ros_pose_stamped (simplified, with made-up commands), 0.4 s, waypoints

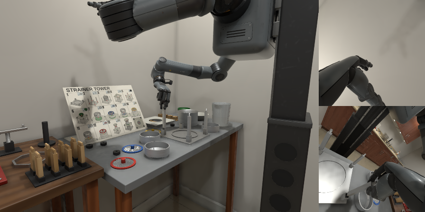R 429 9 164, 0 24 -97, -85 51 13, 0, tips 17 35 123, 25 58 125, 6 45 64, -14 42 57. L 652 231 632, 81 59 4, -59 81 -7, 96, tips 17 13 122, 29 -106 123, 6 -107 125, -18 -107 121. Base. Camera -131 775 312, 60 -79 -15, -80 -60 0
right_pose: {position: {x: 0.4287, y: 0.0094, z: 0.1635}, orientation: {x: -0.482, y: 0.868, z: 0.107, w: 0.057}}
right_gripper: {position: 0.0000}
right_thumb: {thumb_x: 0.0172, thumb_y: 0.0355, thumb_z: 0.1233}
right_index: {index_x: 0.0245, index_y: 0.0585, index_z: 0.1246}
right_middle: {middle_x: 0.0056, middle_y: 0.0446, middle_z: 0.0638}
right_ring: {ring_x: -0.0135, ring_y: 0.0423, ring_z: 0.0568}
left_pose: {position: {x: 0.6524, y: 0.2306, z: 0.6316}, orientation: {x: -0.239, y: 0.649, z: 0.198, w: 0.694}}
left_gripper: {position: 0.0960}
left_thumb: {thumb_x: 0.0169, thumb_y: 0.0126, thumb_z: 0.1220}
left_index: {index_x: 0.0291, index_y: -0.1060, index_z: 0.1235}
left_middle: {middle_x: 0.0056, middle_y: -0.1069, middle_z: 0.1246}
left_ring: {ring_x: -0.0180, ring_y: -0.1070, ring_z: 0.1210}
base: {forward: 0.0000, left: 0.0000, turn_left: 0.000}

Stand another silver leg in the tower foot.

right_pose: {position: {x: 0.4289, y: 0.0095, z: 0.1594}, orientation: {x: -0.480, y: 0.869, z: 0.107, w: 0.057}}
right_thumb: {thumb_x: 0.0202, thumb_y: 0.0450, thumb_z: 0.1203}
right_index: {index_x: 0.0236, index_y: 0.0492, index_z: 0.1216}
right_middle: {middle_x: 0.0056, middle_y: 0.0446, middle_z: 0.0637}
right_ring: {ring_x: -0.0133, ring_y: 0.0419, ring_z: 0.0569}
left_pose: {position: {x: 0.6526, y: 0.2313, z: 0.6313}, orientation: {x: -0.239, y: 0.649, z: 0.198, w: 0.694}}
